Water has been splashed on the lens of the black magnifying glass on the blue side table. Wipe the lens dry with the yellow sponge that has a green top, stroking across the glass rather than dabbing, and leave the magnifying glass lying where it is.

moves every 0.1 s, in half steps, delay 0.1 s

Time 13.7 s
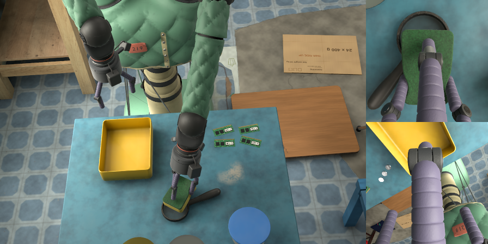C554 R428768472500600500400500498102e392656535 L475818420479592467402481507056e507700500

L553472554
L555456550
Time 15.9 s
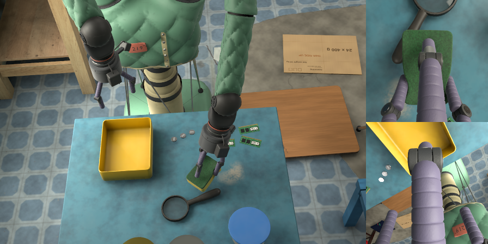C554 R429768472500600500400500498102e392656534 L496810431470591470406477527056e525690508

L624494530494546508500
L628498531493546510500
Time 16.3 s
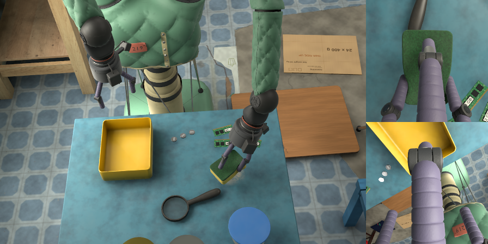C554 R429768472500600500400500498102e392656534 L516810436459588476417474550056e538694512

L623526531494548508500
L610542530494546508500
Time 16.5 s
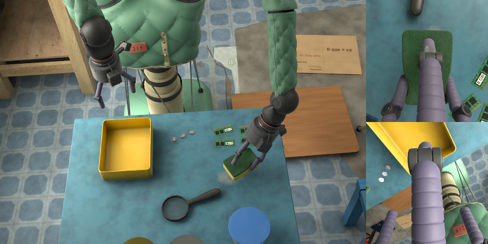C554 R429768472500600500400500498102e392656534 L526812438453586481425473561056e543699513

L586552525494546508500
L552554519494546508500
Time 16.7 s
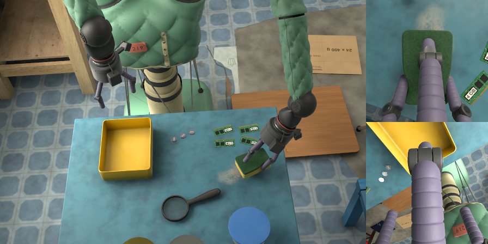C554 R429768472500600500400500498102e392656534 L534816440449585485434472570056e547707513

L525546512496540507500
L507528507496528504500
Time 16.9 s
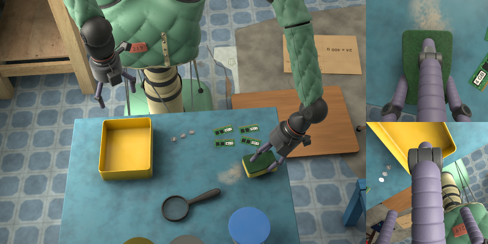C554 R429768472500600500400500498102e392656534 L537820441446583491444472578056e548715512

L501512504
hold
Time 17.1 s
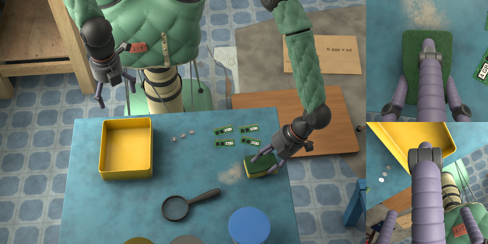C554 R429768472500600500400500498102e392656534 L538822442444583493449472581056e547718511

hold
hold
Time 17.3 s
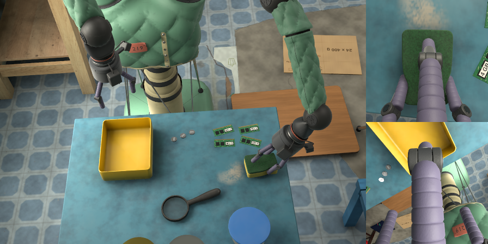C554 R429768472500600500400500498102e392656534 L538822442444583493449472582056e547718511

hold
hold
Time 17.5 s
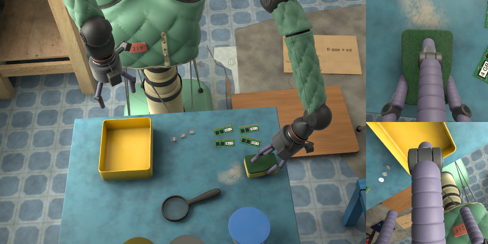C554 R429768472500600500400500498102e392656534 L538822442444583493449472582056e547718511

L497496503500500500540
L497496503500500500540
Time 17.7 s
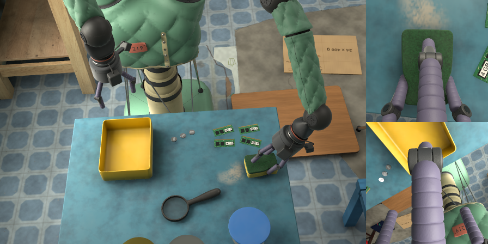C554 R429768472500600500400500498102e392656534 L538822442444583493449472582056e547718511

L499496501500500500540
L499496501500500500540
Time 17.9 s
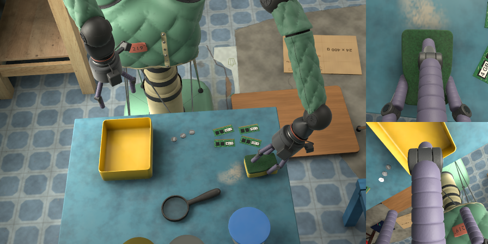C554 R429768472500600500400500498102e392656534 L538822442444583493449472582059e547718511

L499496501500500500540
L499496501500500500530
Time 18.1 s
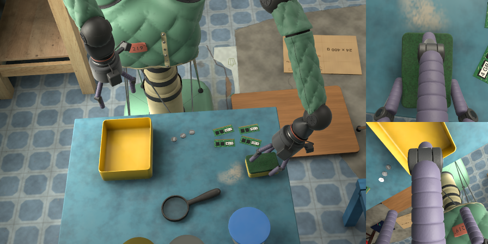C554 R429768472500600500400500498102e392656534 L538822442444583493449472582089e547718511

hold
hold
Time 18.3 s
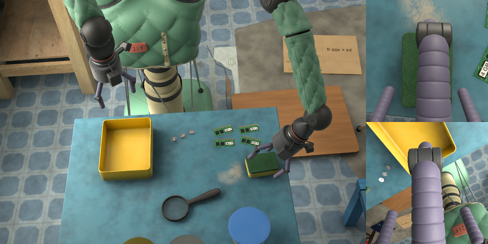C554 R429768472500600500400500498102e392656534 L538822442444583493449472582102e547719511

hold
hold
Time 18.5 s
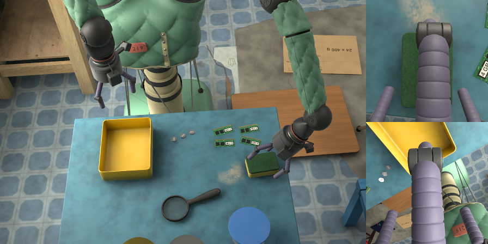C554 R429768472500600500400500498102e392656534 L538822442444583493449472582102e547719511

L506472503
L513444504
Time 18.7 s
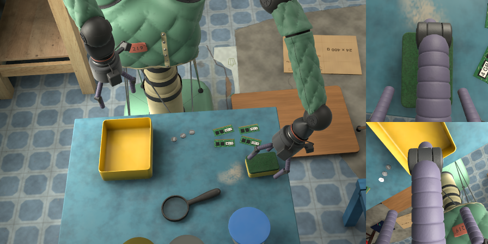C554 R429768472500600500400500498102e392656534 L538822442444583494449472582102e547718511

L518408504
L520382506
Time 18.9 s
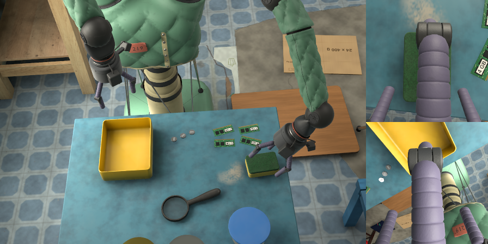C554 R429768472500600500400500498102e392656534 L539816442444583493449472582102e548714513

L516364504
L513354504
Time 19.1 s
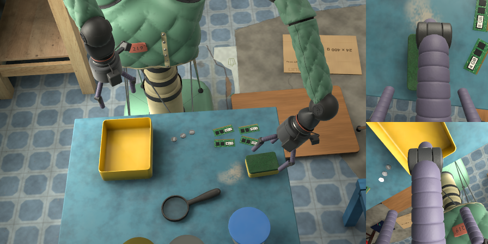C554 R429768472500600500400500498102e392656534 L541806442444583493449473582102e548707514

L506352503
L503354503
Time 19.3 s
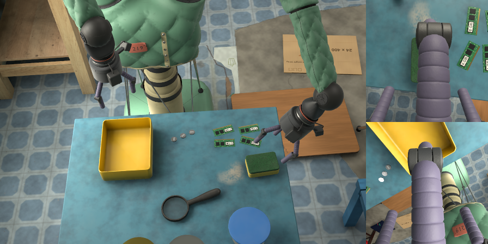C554 R429768472500600500400500498102e392656534 L542795442444583493449473582102e548699517

L497368503
L497386503500500500500
